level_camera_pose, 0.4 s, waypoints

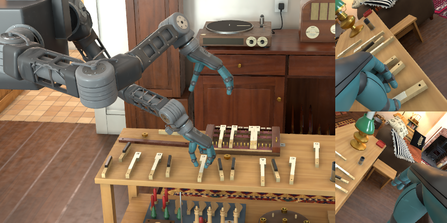R 108 612 1620, 0 100 0, 98 0 -18, 96, tips 15 -12 123, 21 106 124, 4 106 125, -13 107 122. L 85 976 1807, 0 100 0, -98 0 18, 21, tips 15 -29 125, 24 -65 126, 6 -65 125, -10 -41 66. Base. Camera 1019, -2 39 92, 100 4 0
R527653655500600500598500482096t500500500i500500500m500500500r500500500 L521744702500600500402500518021t500500500i500500500m500500500r500500500 B500500500

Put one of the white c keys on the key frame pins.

L521750701500600500402500518008t500492500i500506500m500505500
